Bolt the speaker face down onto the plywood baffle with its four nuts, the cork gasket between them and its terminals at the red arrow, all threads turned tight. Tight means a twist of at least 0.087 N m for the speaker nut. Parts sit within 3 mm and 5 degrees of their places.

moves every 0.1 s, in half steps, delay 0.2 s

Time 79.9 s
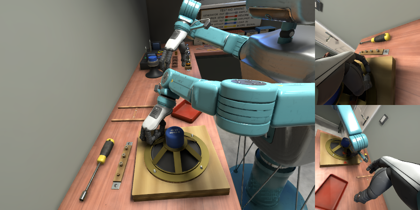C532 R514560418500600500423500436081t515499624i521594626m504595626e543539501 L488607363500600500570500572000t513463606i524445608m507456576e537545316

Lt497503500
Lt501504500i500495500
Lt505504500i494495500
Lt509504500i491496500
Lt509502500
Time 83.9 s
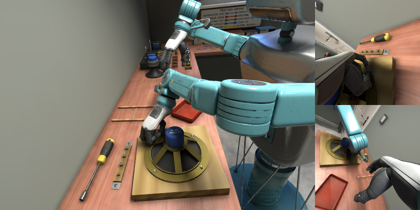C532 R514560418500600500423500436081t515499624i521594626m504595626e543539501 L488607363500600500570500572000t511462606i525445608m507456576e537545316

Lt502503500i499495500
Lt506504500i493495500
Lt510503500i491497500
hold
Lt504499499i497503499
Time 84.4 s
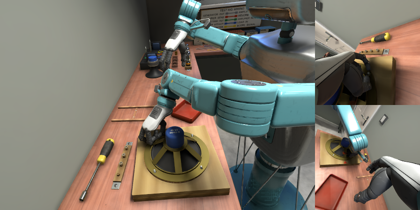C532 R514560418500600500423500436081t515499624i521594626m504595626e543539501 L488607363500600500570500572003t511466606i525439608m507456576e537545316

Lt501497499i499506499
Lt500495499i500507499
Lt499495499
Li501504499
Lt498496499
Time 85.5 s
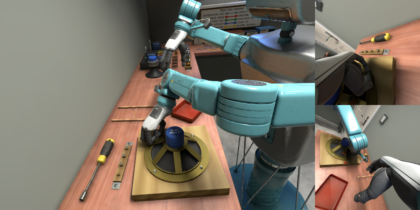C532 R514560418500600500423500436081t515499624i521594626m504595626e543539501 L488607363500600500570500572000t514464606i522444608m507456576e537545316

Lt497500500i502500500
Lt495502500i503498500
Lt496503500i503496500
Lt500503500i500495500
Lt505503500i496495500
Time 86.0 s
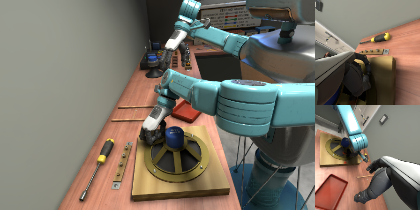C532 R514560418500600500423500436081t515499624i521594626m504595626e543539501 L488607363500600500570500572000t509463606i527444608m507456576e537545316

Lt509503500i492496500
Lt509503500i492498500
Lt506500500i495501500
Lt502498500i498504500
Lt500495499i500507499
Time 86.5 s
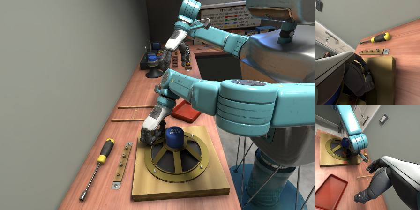C532 R514560418500600500423500436081t515499624i521594626m504595626e543539501 L488607363500600500570500572005t517467605i519438608m507456576e537545316

Lt499495499i501507499
hold
Lt498496499i501504498
Li502504498
Lt497496498i503504498
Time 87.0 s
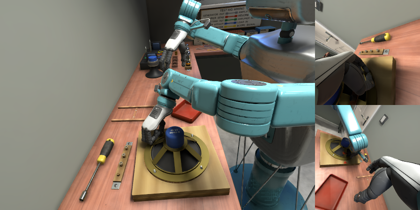C532 R514560418500600500423500436081t515499624i521594626m504595626e543539501 L488607363500600500570500572001t518465606i519443608m507456576e537545316

Lt497495498i503505498
Lt497495499
Lt498495499i502505498
Lt498495499
Lt497499500i502501500
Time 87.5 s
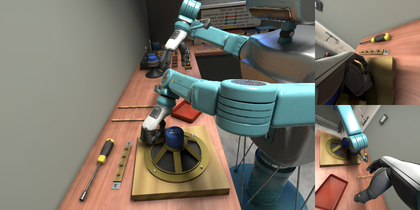C532 R514560418500600500423500436081t515499624i521594626m504595626e543539501 L488607363500600500570500572000t513463606i523444608m507456576e537545316

Lt496501500i503499500
Lt496503500i504497500
Lt498503500i502496500
Lt503503500i497495500
Lt507504500i492495500
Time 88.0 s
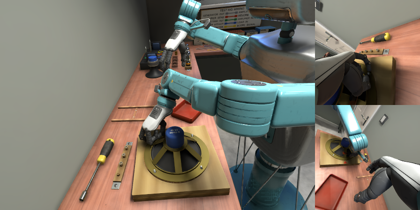C532 R513560418500600500423500436081t515499624i521594626m504595626e543539501 L488607363500600500570500572000t509464606i528443608m507456576e537545316

Lt510503500i491497500
Li494500500
Lt504499499i498503499
Lt501496499i500506499
Lt500494499i501507499
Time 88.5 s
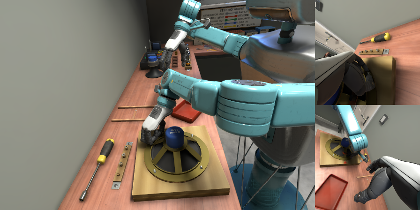C532 R514560418500600500423500436081t515499624i521594626m504595626e543539501 L488607363500600500570500572005t518468606i518439608m507456576e537545316

Lt499495499
Lt498496499
Lt497496499i501504498
Li502504498
Lt497496498i503505498
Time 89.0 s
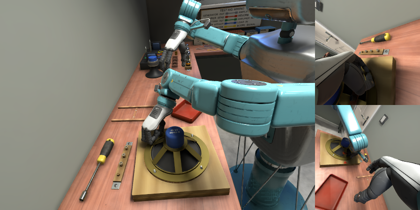C532 R514560418500600500423500436081t515499624i521594626m504595626e543539501 L488607363500600500570500572000t518464606i519443608m507456576e537545316

Lt497495498i503505498
Lt497495498i502505498
Lt498495499i501505498
Lt499495499
Lt497500500i503500500
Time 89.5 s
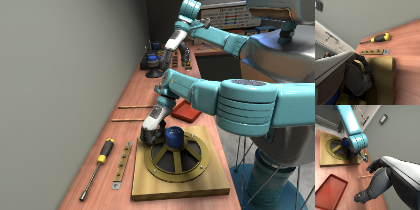C532 R514560418500600500423500436081t515499624i521594626m504595626e543539501 L488607363500600500570500572000t513463606i524445608m507456576e537545316

Lt495503500i504497500
hold
Lt500503500i499495500
Lt505504500i494495500
Lt509504500i491496500
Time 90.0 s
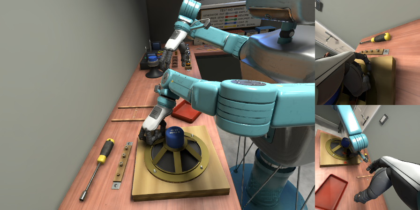C532 R513560418500600500423500436081t515499624i521594626m504595626e543539501 L488607363500600500570500572000t508464606i528443608m507456576e537545316

Lt509502500i492499500
Lt506499500i496502500
Lt502497499i499505499
Lt500494499i501507499
Lt499495499
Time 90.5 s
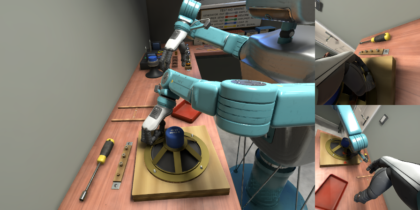C532 R514560418500600500423500436081t515499624i521594626m504595626e543539501 L488607363500600500570500572004t519467606i518439608m507456576e537545316

Li501504499
Lt498497499
Li502504498
Lt497496498i503504498
L500502500t497495498i503505498
Lt496495498i502505498
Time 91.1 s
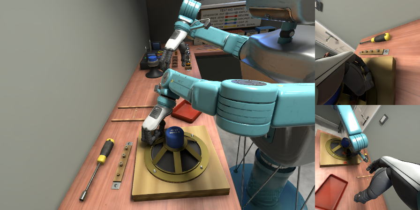C532 R514560418500600500423500436081t515499624i521594626m504595626e543539501 L488607363500600500570500572000t517464606i520443608m507456576e537545316

Lt497495499i502505498
Li501505498
Lt497499500i502501500
Lt496502500i503498500
Lt496503500i503496500
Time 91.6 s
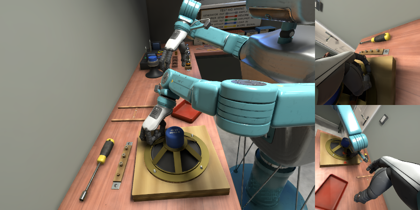C532 R514560418500600500423500436081t515499624i521594626m504595626e543539501 L488607363500600500570500572000t511463606i525446608m507456576e537545316

Lt499503500i501495500
Lt504504500i497495500
Lt508504500i492496500
Lt509503500i491497500
Lt506500500i494500500
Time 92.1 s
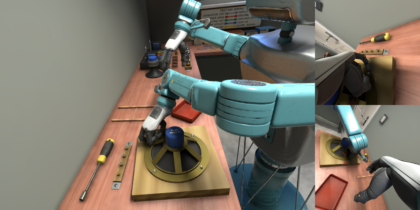C532 R514560418500600500423500436081t515499624i521594626m504595626e543539501 L488607363500600500570500572003t511466606i525440608m507456576e537545316

Lt503498499i498504499
Lt501495499i500507499
Lt500495499i501507499
Lt499496499
hold
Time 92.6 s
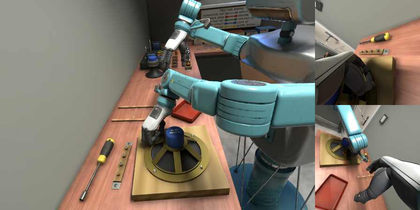C532 R514560418500600500423500436081t515499624i521594626m504595626e543539501 L488607363500600500570500572001t518465605i518443607m507456576e537545316

Lt498496499i502504499
Lt497496498
Lt496495498i503505498
Li503505498
Lt497495499
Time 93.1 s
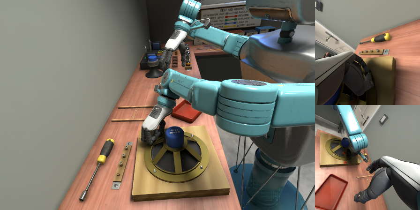C532 R514560418500600500423500436081t515499624i521594626m504595626e543539501 L488607363500600500570500572000t516464606i520443608m507456576e537545316

Lt498495499i501505498
hold
Lt497501500i503499500
Lt496503500i504497500
Li503496500
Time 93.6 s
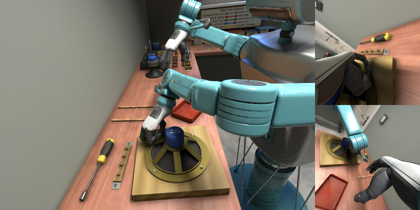C532 R514560418500600500423500436081t515499624i521594626m504595626e543539501 L488607363500600500569500572000t511462606i525446608m507456576e537545316

Lt501503500i498495500
Lt506504500i493495500
Lt510503500i491496500
Li493499500
Lt505499500i497502500
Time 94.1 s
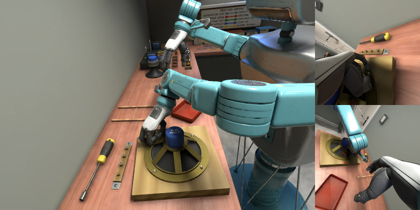C532 R514560418500600500423500436081t515499624i521594626m504595626e543539501 L488607363500600500570500572004t512467606i523439608m507456576e537545316

Lt501496499i499506499
Lt500494499i501507499
Lt499495499i501506499
hold
Lt498496498i501504498
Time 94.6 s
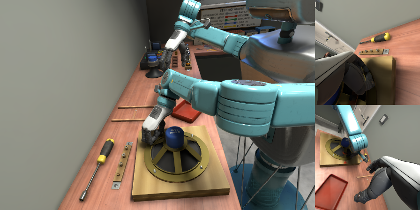C532 R514560418500600500423500436081t515499624i521594626m504595626e543539501 L488607363500600500570500572001t518465606i519443608m507456576e537545316

Lt497496498i502504498
Lt496496498i503505498
Lt496495498i503505498
Li502505498
Lt498495499i502505499
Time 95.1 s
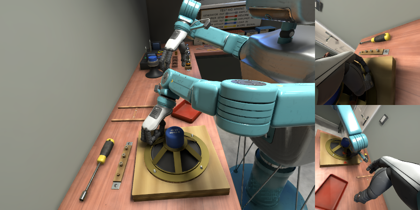C532 R514560418500600500423500436081t515499624i521594626m504595626e543539501 L488607363500600500570500572000t515464606i521444608m507456576e537545316

hold
Lt497500500i502500500
Lt495502500i503497500
Lt496503500i503496500
Lt500503500i501495500
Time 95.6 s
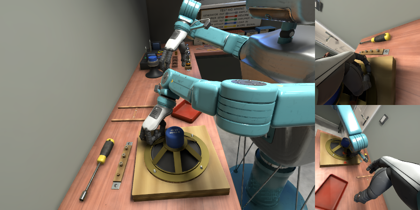C532 R514560418500600500423500436081t515499624i521594626m504595626e543539501 L488607363500600500569500572000t510462606i525446608m507456576e537545316

Lt505504500i496495500
Lt509504500i492496500
Lt509503500i491498500
Lt506500500i495501500
Lt502497499i498505499
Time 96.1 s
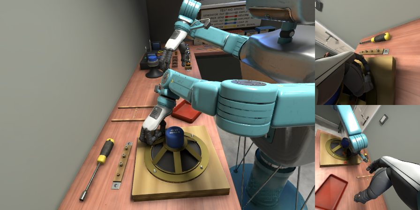C532 R514560418500600500423500436081t515499624i521594626m504595626e543539501 L488607363500600500570500572005t515467606i522438608m507456576e537545316

Lt500495499i500507499
Lt499495499i501507499
Li501504499
Lt498496499
Li502504498
Lt497496498i502504498
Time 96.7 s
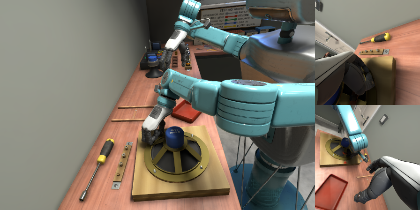C532 R514560418500600500423500436081t515499624i521594626m504595626e543539501 L488607363500600500570500572001t518465606i519443608m507456576e537545316

Lt497495498i503505498
Lt497495498i503505498
Lt497495498i502505498
Lt498495499i501505498
Lt497499500i502501500
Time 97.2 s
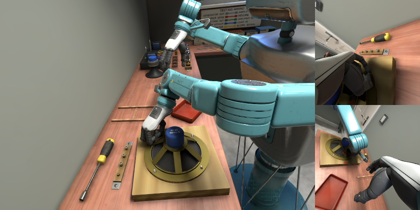C532 R514560418500600500423500436081t515499624i521594626m504595626e543539501 L488607363500600500570500572000t514463606i523444608m507456576e537545316

Lt496501500i503498500
Lt496503500i504496500
Lt499503500i502496500
Lt503504500i497496500
Lt507504500i492496500
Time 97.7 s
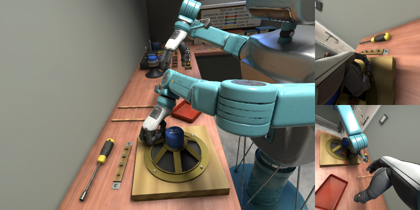C532 R514560418500600500423500436081t515499624i521594626m504595626e543539501 L488607363500600500570500572000t509463606i527444608m507456576e537545316

Lt510503500i491497500
Lt507501500i494499500
Lt503498500i497503500
Lt501496499i500506499
Lt500494499i501507499
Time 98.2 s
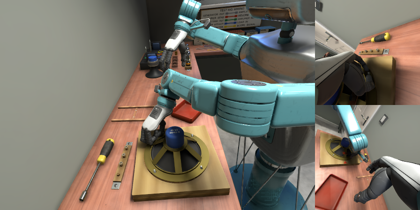C532 R514560418500600500423500436081t515499624i521594626m504595626e543539501 L488607363500600500570500572005t518468606i519438608m507456576e537545316

Lt499496499
hold
Lt498496498i501504498
Lt497496498i502504498
Lt497496498i503504498
Lt496495498i503505498
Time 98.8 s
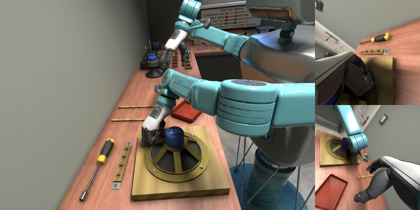C532 R514560418500600500423500436081t515499624i521594626m504595626e543539501 L488607363500600500570500572000t518465606i519443608m507456576e537545316

Lt497495499i503505498
Lt497494499i501506498
hold
Lt497500500i502500500
Lt496503500i504497500
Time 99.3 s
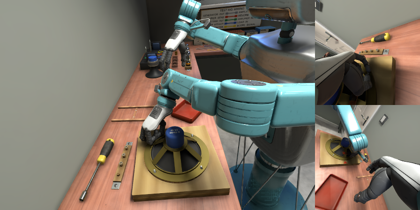C532 R514560418500600500423500436081t515499624i521594626m504595626e543539501 L488607363500600500570500572000t512463606i524445608m507456576e537545316

Lt497503499
Lt501503499i500495500
Lt505504500i494495500
Lt509504500i491496500
Lt508502500i492498500
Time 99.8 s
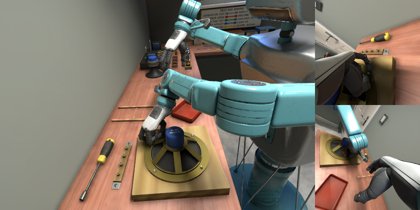C532 R513560418500600500423500436081t515499624i521594626m504595626e543539501 L488607363500600500570500572000t509464605i528442608m507456576e537545316

Lt505499500i496502500
Lt502497500i499505499
Lt501495499i501507498
Lt500495499i501506499
Lt499496499
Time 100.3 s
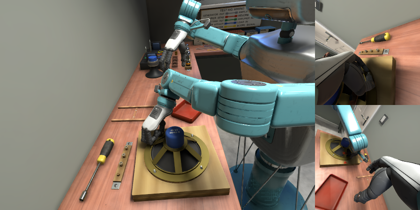C532 R514560418500600500423500436081t515499624i521594626m504595626e543539501 L488607363500600500570500572003t518466606i518440608m507456576e537545316

Lt498496499i501504499
Lt497496498i502504498
Lt497496498i503504498
Lt497495498i503505498
Lt497495498
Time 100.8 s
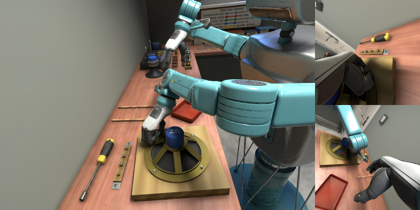C532 R514560418500600500423500436081t515499624i521594626m504595626e543539501 L488607363500600500570500572000t517464606i519443608m507456576e537545316

Li501505498
Lt498495499
Lt497499500i502501500
Lt495502500i504498500
Li504497500
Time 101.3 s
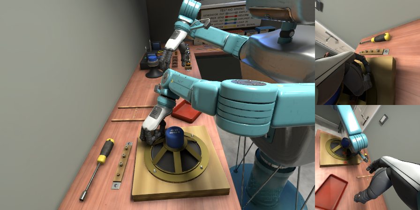C532 R514560418500600500423500436081t515499624i521594626m504595626e543539501 L488607363500600500569500572000t512463606i524445608m507456576e537545316

Lt499503500i502496500
Lt504503500i497496500
Lt508504500i492496500
L500498500t509503500i491497500
Lt506501500i494500500
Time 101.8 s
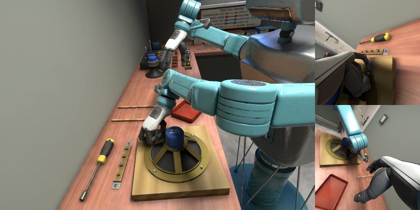C532 R514560418500600500423500436081t515499624i521594626m504595626e543539501 L488607363500600500570500572002t510465606i527441608m507456576e537545316

Lt503498499i498504499
Lt501495499i500507499
Lt501494499i501507499
Lt499496499
Lt498497499
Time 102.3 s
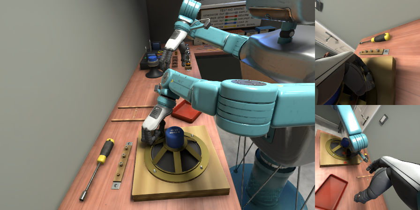C532 R514560418500600500423500436081t515499624i521594626m504595626e543539501 L488607363500600500570500572002t519466605i519442607m507456576e537545316

L500502500t497497499i501504498
Lt497496499i502504498
Lt497496499i503504498
Lt497495498i503504498
Li502505498
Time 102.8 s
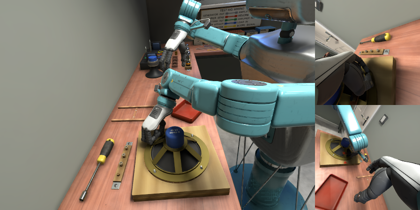C532 R514560418500600500423500436081t515499624i521594626m504595626e543539501 L488607363500600500570500572000t515464606i520444608m507456576e537545316

Lt498495498i501505498
hold
Lt498498499i501502499
Lt497501500i503499500
Lt496502500i504497500
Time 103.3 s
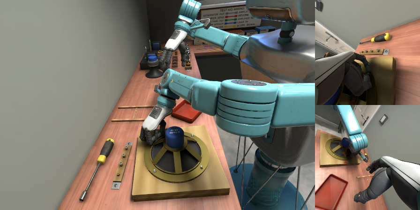C532 R514560418500600500423500436081t515499624i521594626m504595626e543539501 L488607363500600500569500572000t511463606i524445608m507456576e537545316

Lt498503500i502496500
Lt502503500i498495500
Lt506504500i494495500
Lt508503500i492497500
Lt499500500i501500500
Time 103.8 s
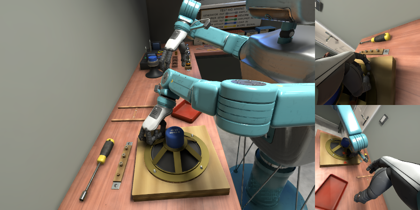C532 R514560418500600500423500436081t515499624i521594626m504595626e543539501 L488607363500600500570500572002t510465606i526440608m507456576e537545316

Lt501501500i499499500m500500499
Lt503502501i496498500m499501498
hold
L500492500
L500476500t501501500
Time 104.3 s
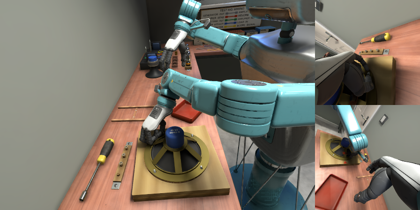C532 R514560418500600500423500436081t515499624i521594626m504595626e543539501 L488607363500600500570500572006t516468606i520437608m506456575e537545316

L487462491500504500500
L466456474500512500500
L445466458500518500500
L426482445500524502500e512492467
L417496438500530502500
